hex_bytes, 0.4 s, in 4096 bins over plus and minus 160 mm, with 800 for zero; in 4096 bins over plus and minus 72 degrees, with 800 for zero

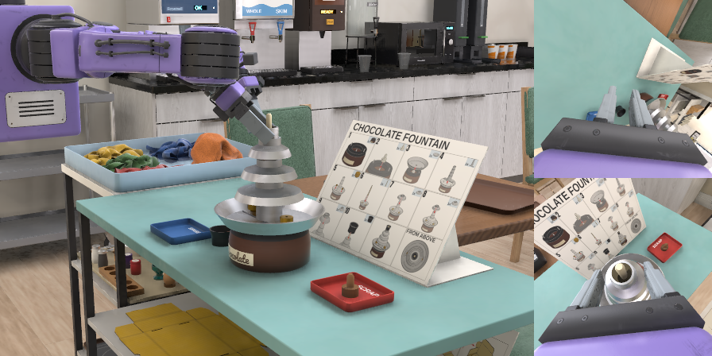R 1 257 1516, 71 71 -5, -8 0 -100, 71. L -30 308 1930, 36 84 -40, 57 -54 -62, 26. Base. Camera 537, 0 23 97, 100 0 0

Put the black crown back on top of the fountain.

76D75744C7E17FE82737B800800800800800800B9E800800800
